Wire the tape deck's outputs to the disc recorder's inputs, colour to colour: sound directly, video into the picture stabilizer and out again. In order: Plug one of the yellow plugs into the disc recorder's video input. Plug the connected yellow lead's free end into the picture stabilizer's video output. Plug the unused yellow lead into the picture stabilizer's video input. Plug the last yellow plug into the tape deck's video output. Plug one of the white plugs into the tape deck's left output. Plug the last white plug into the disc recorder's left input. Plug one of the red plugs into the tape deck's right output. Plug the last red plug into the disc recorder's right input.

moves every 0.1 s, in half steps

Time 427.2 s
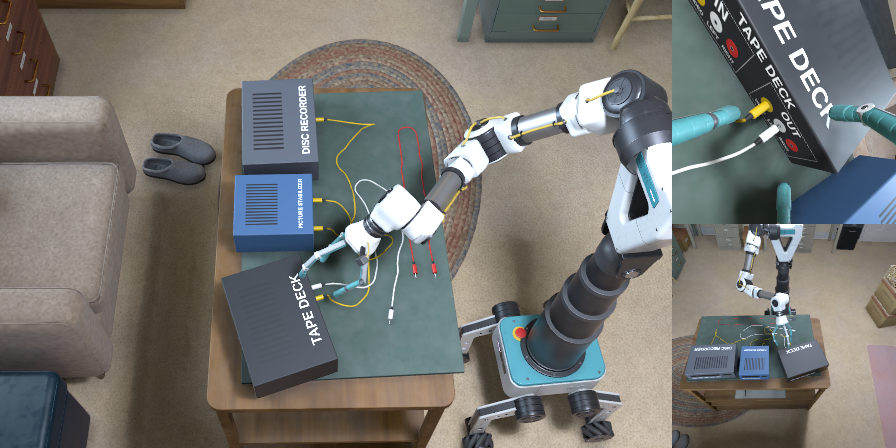C560 R502924454443580480434470569101t500444700i549529699m451528699e606888531

R503528497
R503522497
R503514497t500502499i498499500m503499500
R502508499t500504499i496497500m505497500
R504506501t500505500i496497500
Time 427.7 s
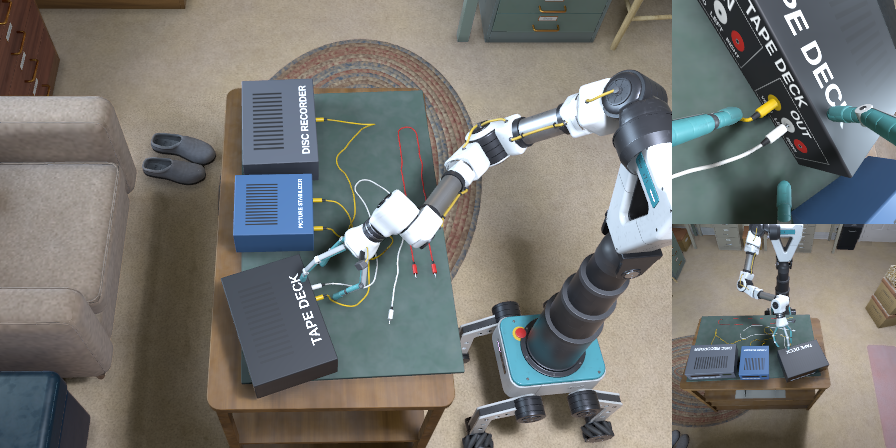C560 R502928454443580480434470568094t500447699i548527699m454526699e607890530

R506504502t500505500i499500500m505497500
R505506504t500505500m505497500
R505506504t500505500i499500500
R503506503t500505500i499500500m504498500
R504504501t500505500i499500500m504498500
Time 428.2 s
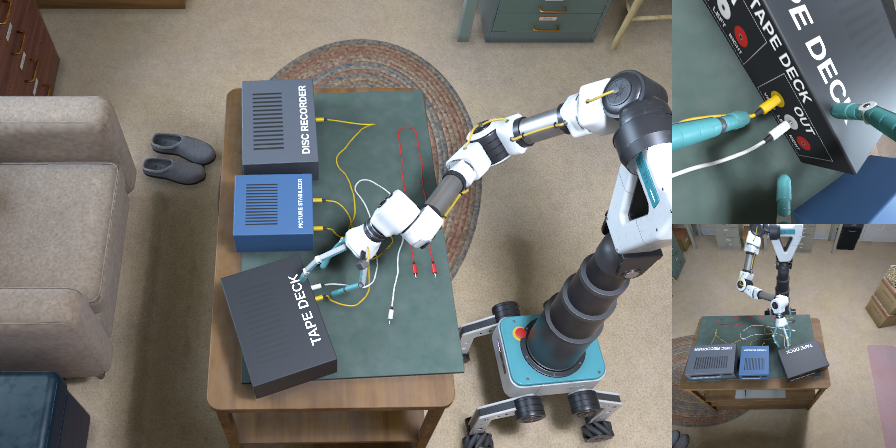C560 R502929455443580480434469568087t500455699i552529699m461523699e608890531

R504504501t500505500i499501500m504498500
Rt500505500m504498500
R504502501t500505500i498500500m504498500
Rt500505500i498500500m504498500
R504500501t500505500i498500501m504497500
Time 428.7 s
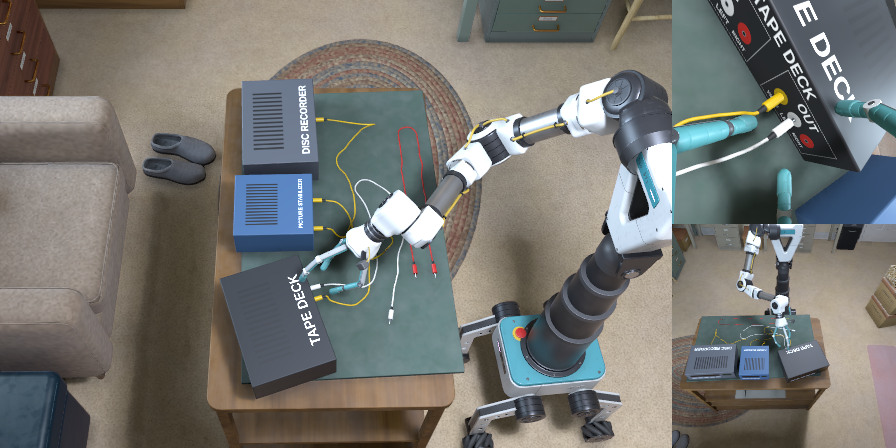C560 R503930455443580480434469568080t500463699i557531699m467520699e608890531

R504500501t500505500i497500501m504497500
R504500501t500505500i498501501m504498500
R504500501499500502500t500505500i498501500m504498500
R502502501499500504500t500505500i498501500m504498500
R502506501495502509500t500505500i498501500m504498500
